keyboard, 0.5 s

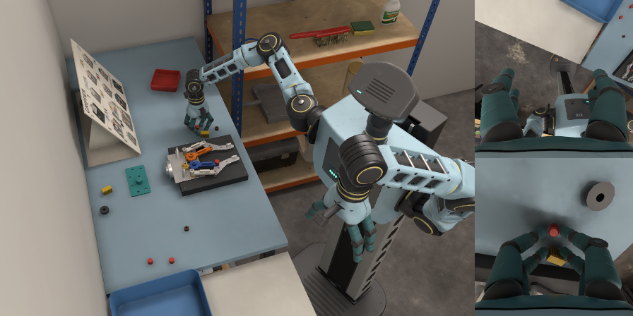R -117 1357 1307, 5 100 -8, 83 1 56, 17, tips 18 -17 131, 19 16 131, -19 17 131, -19 -17 131. L 226 843 530, 0 100 0, -65 0 76, 112, tips 19 66 131, 19 -66 131, -19 -66 131, -19 66 131. Base. Camera 1375, 2 76 65, 100 -2 0

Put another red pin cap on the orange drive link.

R> f1 x17 thumb 0 8 -3 index 0 -13 -6 middle 0 -11 -5 ring 0 11 -5
